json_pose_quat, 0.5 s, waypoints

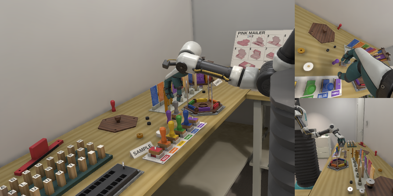R 526 -405 137, 0 0 -100, 80 -60 0, 39, tips 15 20 124, 24 74 126, 6 74 126, -10 40 66, -21 39 60. Base. Camera 146 743 546, 38 -87 -32, -92 -37 -10
{"arm": {"position": [0.526, -0.405, 0.137], "rotation": [0.002, -0.894, -0.448, 0.000], "gripper": 0.039, "thumb": [0.015, 0.020, 0.124], "index": [0.024, 0.074, 0.126], "middle": [0.006, 0.074, 0.126], "ring": [-0.010, 0.040, 0.066], "little": [-0.021, 0.039, 0.060]}, "base": [0.000, 0.000, 0.000]}

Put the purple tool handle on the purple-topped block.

{"arm": {"position": [0.557, -0.426, 0.118], "rotation": [0.002, -0.682, -0.731, -0.004]}}
